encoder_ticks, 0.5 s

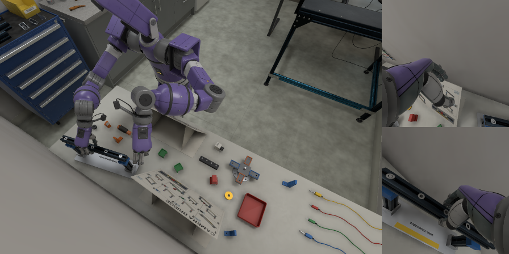R joints 82 11 -49 81 29 -85 33, 620 -2 196, 0 -1 -100, 98 22 0, 25, tips 15 28 124, 23 67 125, 7 67 125, -10 43 55. L joints 119 57 -70 98 63 -94 84, 576 299 400, 20 -24 -95, -72 -69 2, 54, tips 15 -12 124, 23 -81 125, 7 -81 125, -10 -40 66. Torso joints 461. Base. Camera 725 619 1063, -45 -25 -85, -50 87 1
2981,2172,1495,2975,2381,1083,2429,25,15,28,124,23,67,125,7,67,125,-10,43,55,3407,2702,1247,3168,2766,978,3005,54,15,-12,124,23,-81,125,7,-81,125,-10,-40,66,461,0,0,2048

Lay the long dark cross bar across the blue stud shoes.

2964,2173,1489,2968,2369,1105,2429,10,17,51,116,22,55,121,6,56,121,-10,44,56,3407,2702,1247,3167,2766,979,3005,54,15,-13,124,23,-81,125,7,-81,125,-10,-40,65,461,0,0,2048
